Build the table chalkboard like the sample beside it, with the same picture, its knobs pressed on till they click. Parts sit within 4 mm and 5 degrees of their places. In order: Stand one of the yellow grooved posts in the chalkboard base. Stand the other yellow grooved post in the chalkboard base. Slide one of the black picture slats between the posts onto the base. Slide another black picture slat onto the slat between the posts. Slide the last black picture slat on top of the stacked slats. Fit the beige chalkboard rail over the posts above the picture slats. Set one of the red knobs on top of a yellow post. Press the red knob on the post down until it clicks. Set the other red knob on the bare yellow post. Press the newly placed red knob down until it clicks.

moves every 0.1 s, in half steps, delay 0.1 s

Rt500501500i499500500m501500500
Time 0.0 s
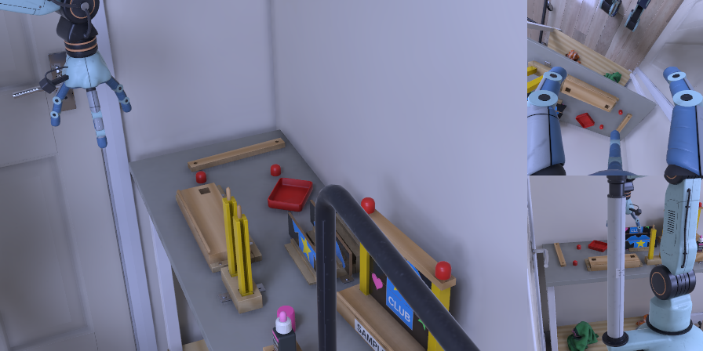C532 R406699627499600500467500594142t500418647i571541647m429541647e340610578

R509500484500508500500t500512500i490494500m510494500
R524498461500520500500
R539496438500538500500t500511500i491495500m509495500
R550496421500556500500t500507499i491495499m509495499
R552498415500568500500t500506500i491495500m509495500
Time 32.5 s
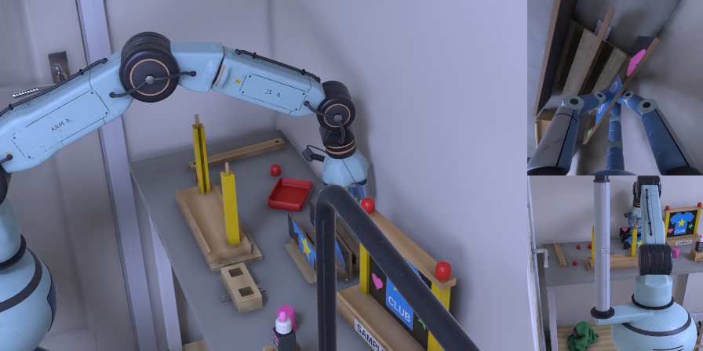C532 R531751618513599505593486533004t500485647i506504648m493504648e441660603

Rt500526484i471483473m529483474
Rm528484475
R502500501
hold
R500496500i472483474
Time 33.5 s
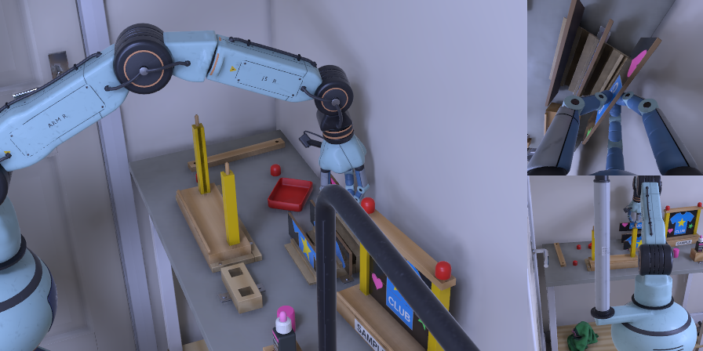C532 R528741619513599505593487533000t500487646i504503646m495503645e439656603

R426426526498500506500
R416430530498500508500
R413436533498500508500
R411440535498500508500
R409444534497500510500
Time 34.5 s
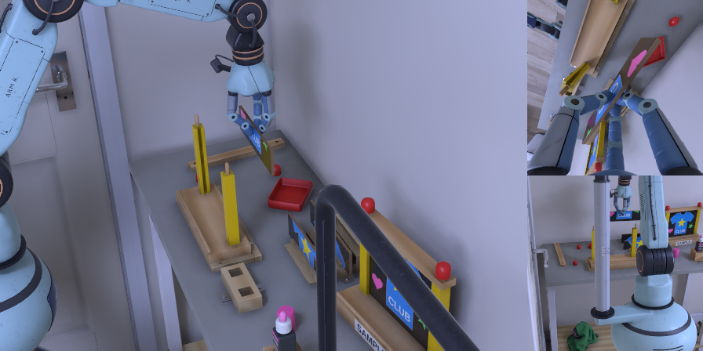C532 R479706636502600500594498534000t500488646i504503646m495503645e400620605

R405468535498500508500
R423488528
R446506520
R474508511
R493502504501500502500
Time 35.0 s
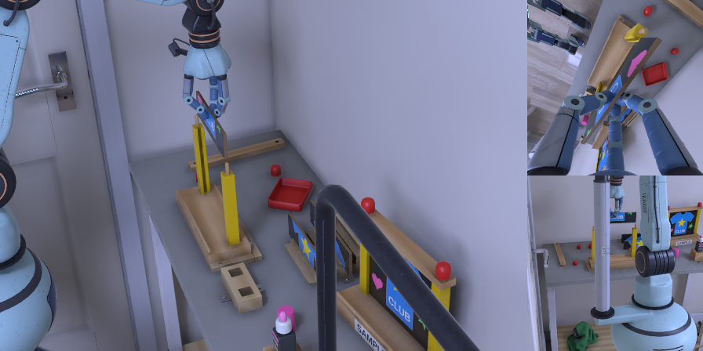C532 R461703642499600499594501534000t500488646i504503646m495503645e388615603

hold
hold
R498508501501500496500
R495516503505498491500
R496526501
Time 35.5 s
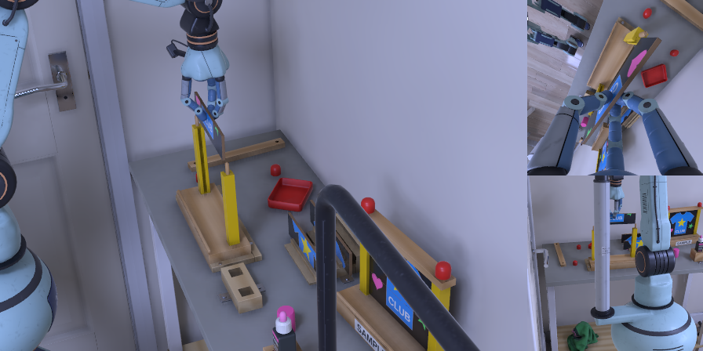C532 R460705642500600500594500534000t500488646i504503646m495503645e388615603

R498536499
R500542500
R500540500
R498524499
hold
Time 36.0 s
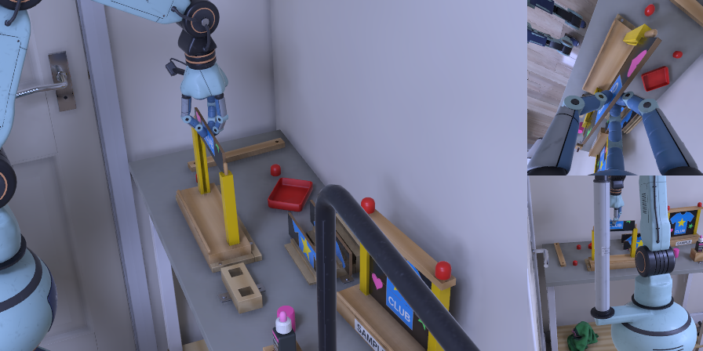C532 R460714642502600502594498534000t500488646i504503646m495503645e389615604

R500500500501500498500
hold
hold
R500532500
R500568500
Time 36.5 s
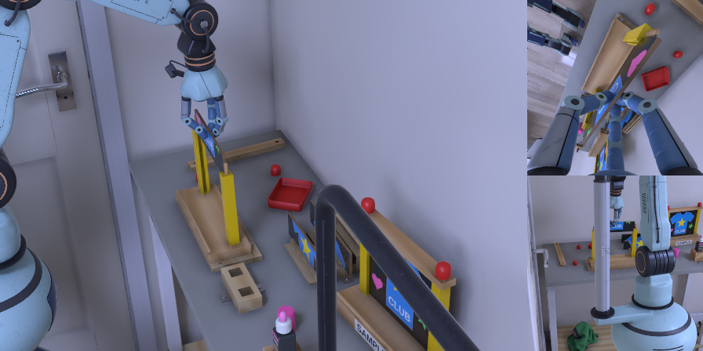C532 R460715642503600502594497534000t500488646i504503646m495503645e389615604

R501590498498498499500
R501598498
R498602499
R500600500
R501586498
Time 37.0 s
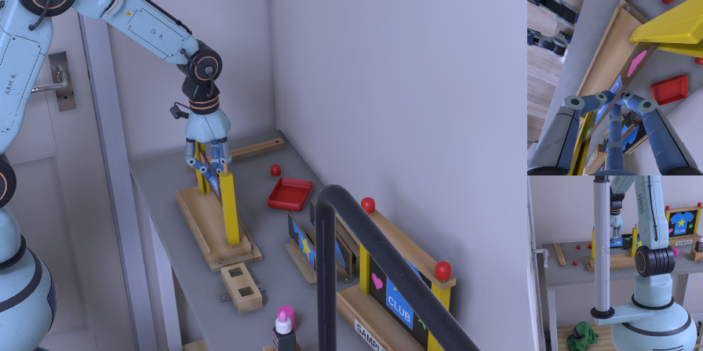C532 R460741642503600501594497535000t500487646i504503646m495503645e399621609

R499568498
R498538499
hold
hold
hold
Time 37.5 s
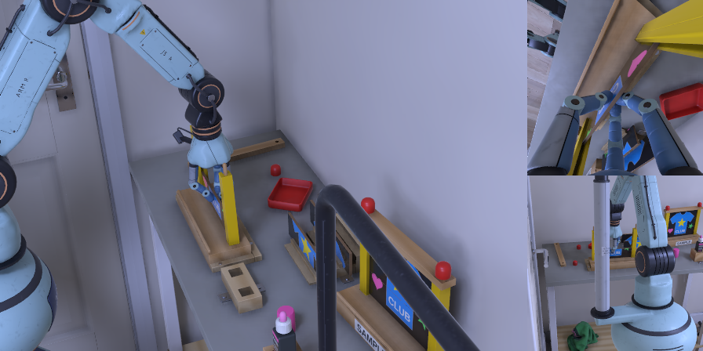C532 R460753642503600501593497535000t500488646i504504646m495504645e407626613

hold
Rt500516491i480488485m519489486
R500498500t500504498i495497497m505497497
Rt500499500i501501500m499501500
R500498500t500497500i503502500m497502500
Rt500494500i507504500m493504500
Rt500493500i508504500m493503500
Rt500495500i508503500
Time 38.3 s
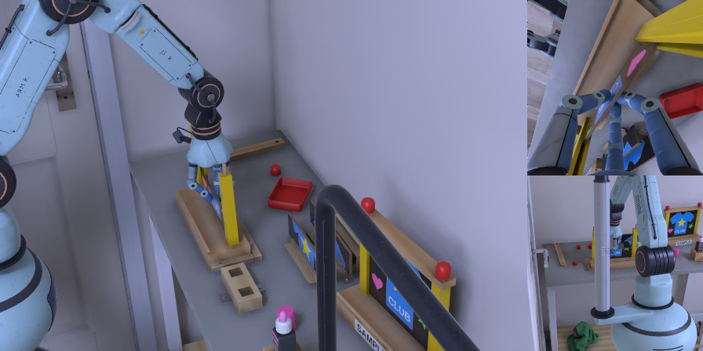C532 R460753642503600501594497535011t500482647i509507646m490506646e407626613

Rt500501500m496502501
hold
hold
hold
R500476500t500498500i502501500m497501500
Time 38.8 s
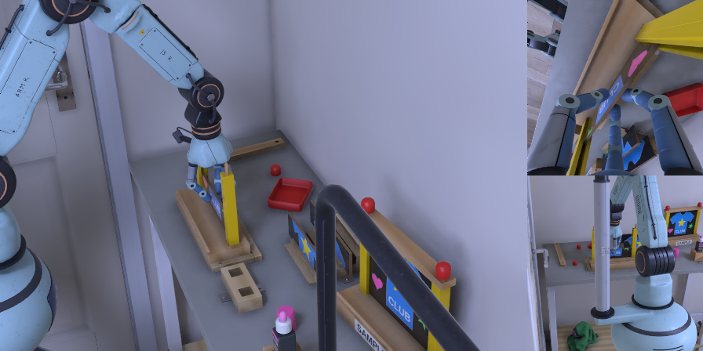C532 R460753642503600501594497535019t500482647i515509646m485509647e407626613

R504452499t500492500i508504500m492504500
R529440494t500492500
R558440486
R583456474
R597476461499502502500m499501500
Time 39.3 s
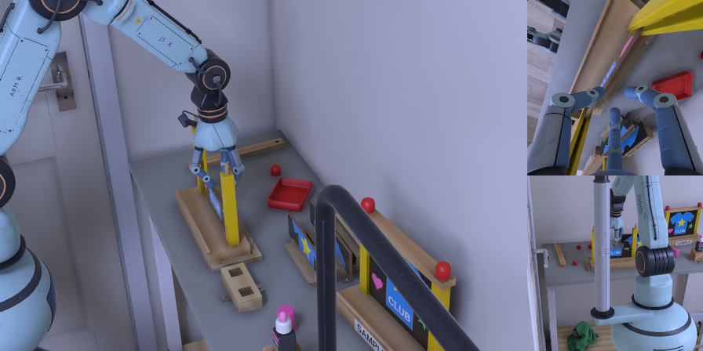C532 R466741641503600501593497535035t500474647i522512646m478512647e404623610

R600492448
R596500441498500501500
R590508433498500501500
R586516427
R576524424498502499500
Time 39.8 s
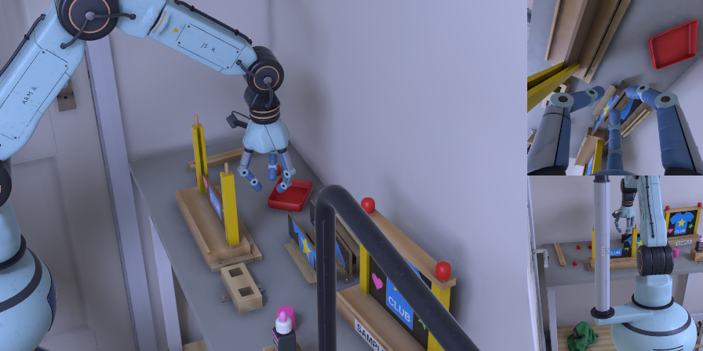C532 R492738627500600501594499535036t500474647i523513646m477513647e419633607

R564534423
R545542438500500500500
R526542460500500500500
R511526482
hold
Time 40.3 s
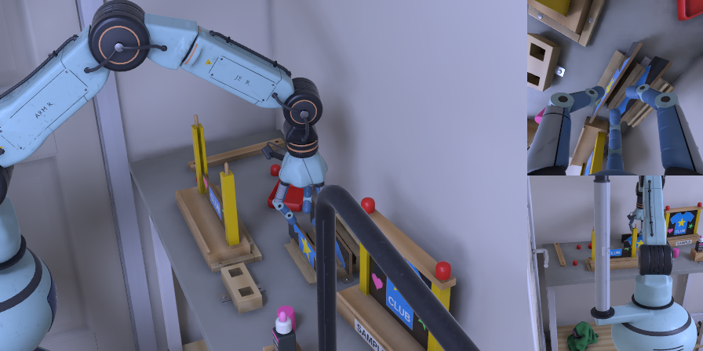C532 R507748610499600501594501534036t500474647i523513646m477513647e431645601

R498500499
hold
R500502500t500505500i496498500m505497500
R499516502
R499532502t500505500
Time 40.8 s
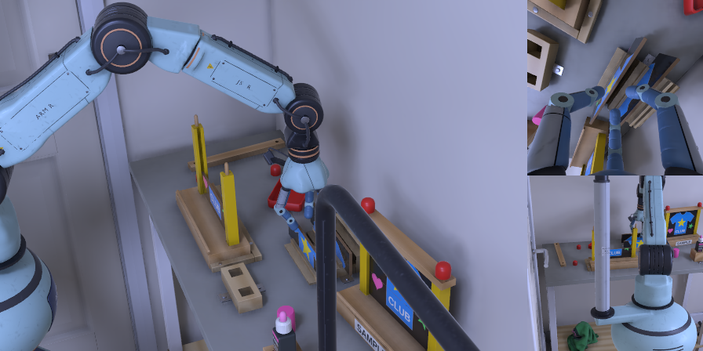C532 R507749609500600500594500534035t500475647i523513646m478513647e431645601

R499544502t500505500i496498500m505497500
R499546502t500505500i496498500m505497500
R500534500t500505500i496498500m505497500
R500520500t500505500i496498500m505497500
R500508500t500505500i496498500m505497500
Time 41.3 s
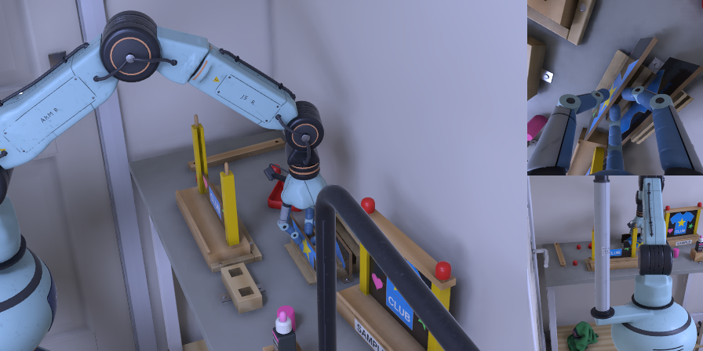C532 R507759609500600500594500534019t500483647i517510646m485509647e435649601

Rt500505500i496498500m505497500
Rt500505500i496498500m505497500
Rt500500499i496498500m500499499
Rt500499499i496497500
Ri496497500
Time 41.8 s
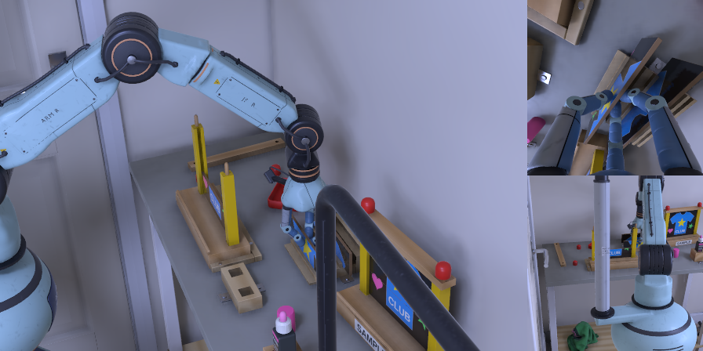C532 R507760609500600500594500534009t500488647i512507647m490507648e435650601

Ri496497500
Ri495497500
Ri495497499
Rt500505498i493496496m506497497
Rt500515493i483489487m518490489
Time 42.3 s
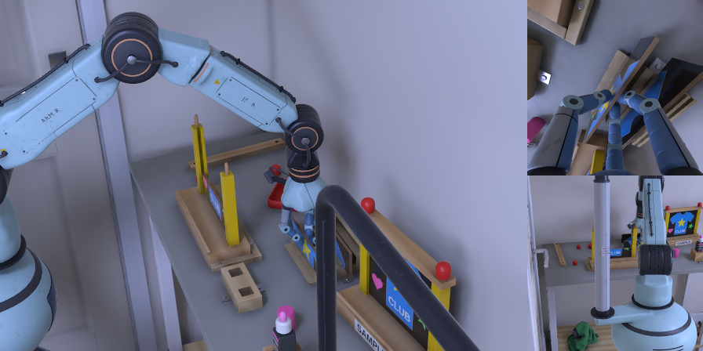C532 R507760609500600500594500534007t500485647i506505647m489506646e435650601

Rt500523486i475484477m527485479
Rt500524484i474483475m527485477
Rt500524485m526485478
Ri474483476
hold
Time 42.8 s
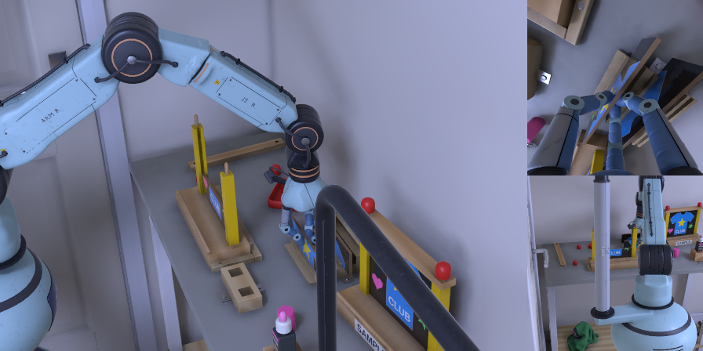C532 R507760609500600500594500534001t500488645i503504645m494504644e435650601

hold
R500482500
R498462501
R490442507
R479428515
R466418525
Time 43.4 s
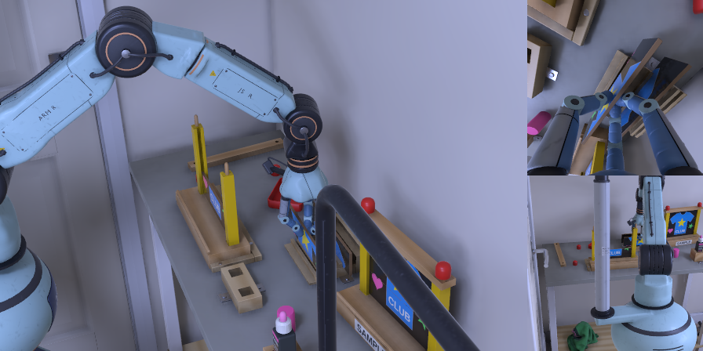C532 R506753610500600500594500534001t500488646i503504645m493504644e432646601

R453416534499500502500
R445418540
R442422542
R442424543499500502500
R439426545
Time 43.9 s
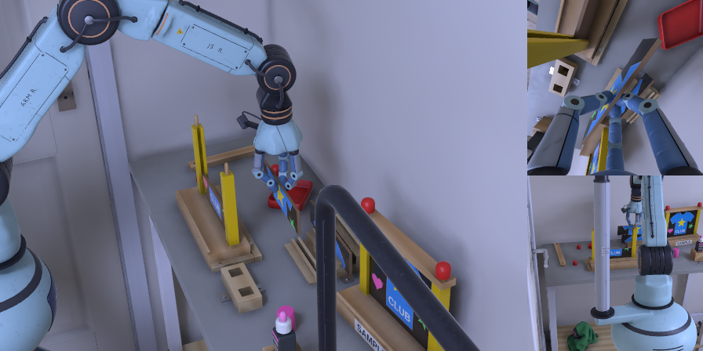C532 R494731619500600500594500534001t500488646i503504645m493504644e417631603

R439428547
R437430546499500504500
R434432548
R434436549
R429442552
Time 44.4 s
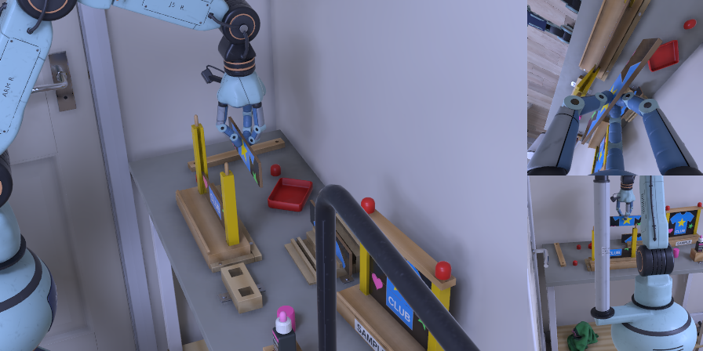C532 R476711631499600499594502534001t500488646i503504645m493504644e400620604

R429452550
R445482538
R466508525
R484514512
hold
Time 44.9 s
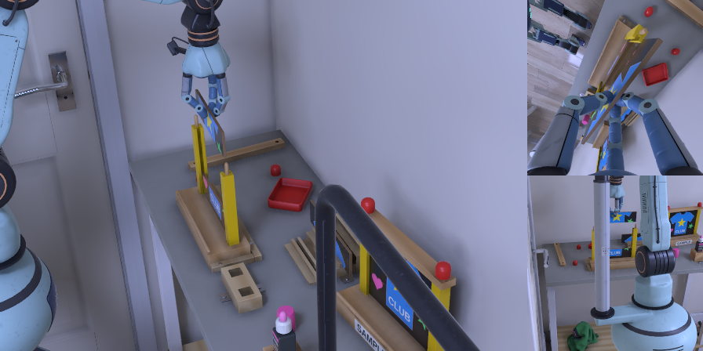C532 R461703642499600498594502534001t500488646i503504645m493504644e388615603

hold
hold
R500514500502498501500
R500528500502496501500
R500534500
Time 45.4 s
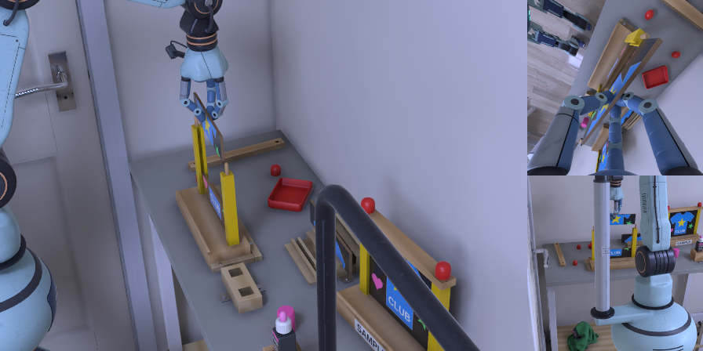C532 R460706642498600499594502535001t500488646i503504645m493504644e389615603

R500534500
R500532500
R500530500
R500520500
hold
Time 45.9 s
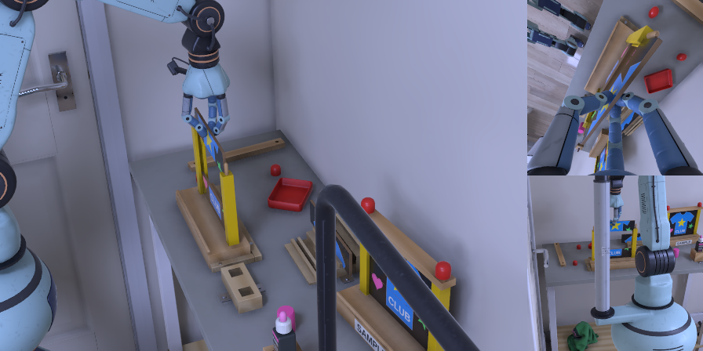C532 R460715642498600499593502536001t500488646i503504645m493504644e392616605

R500498500502500499500
hold
hold
R498530499498500499500
R499562498
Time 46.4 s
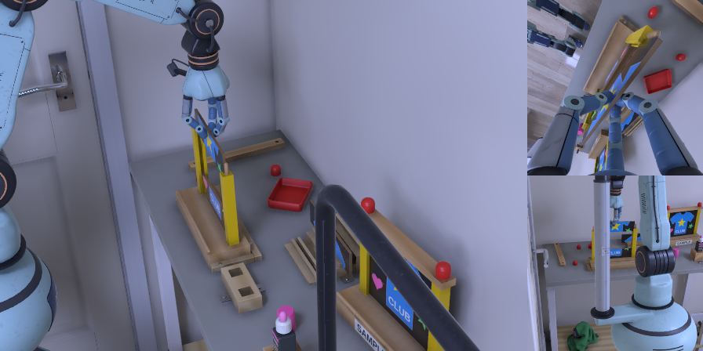C532 R460715642499600501593501536001t500488646i503504645m493504644e391616605

R501582498
R501588498500498500500
R498580499
R498562499
R498534499
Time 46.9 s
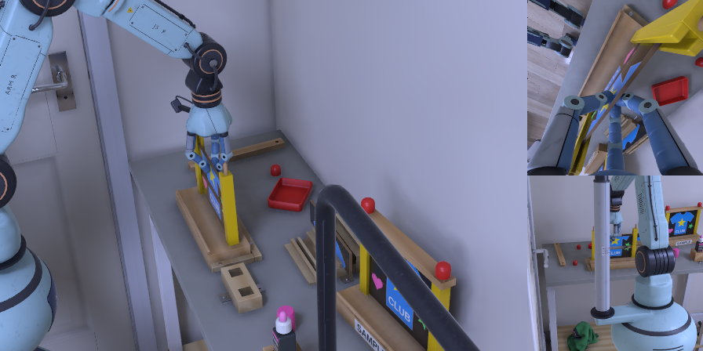C532 R460737642498600500593502536001t500488646i503504645m493504644e399621609

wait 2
R500500500
Rt500518490i480486483m520488485
Rt500506497i493495495m507496496
R500498500t500499500i501500500m499500500
Rt500497500i503502500m497502500
